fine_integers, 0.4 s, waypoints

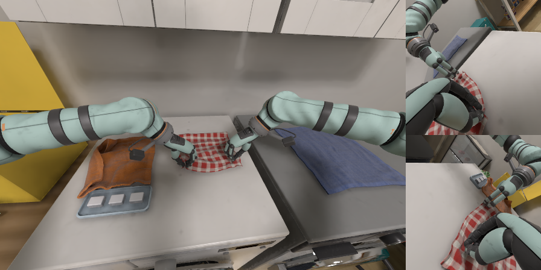R 531 -175 130, 2 -1 -100, 0 100 -1, 0, tips 12 39 102, 18 44 104, 3 46 104. L 520 -6 130, 2 0 -100, 0 100 0, 0, tips 14 -36 102, 18 -48 104, 4 -48 104. Base. Head -8 22. Camera 246 -14 473, 76 -13 -63, -13 -99 4
53134,-17470,12976,30,31211,-96,0,1190,3865,10182,1759,4438,10428,340,4581,10366,52003,-594,12989,76,31221,47,0,1409,-3568,10171,1783,-4750,10416,405,-4791,10379,0,0,0,-1386,3854

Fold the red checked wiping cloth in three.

53463,-17478,13410,127,31151,-115,0,1318,4228,10263,1775,3925,10375,339,4219,10443,52364,-621,13549,66,31123,-9,0,1466,-4365,9858,1722,-3947,10098,411,-4609,10289,2,5,1,-1388,3854
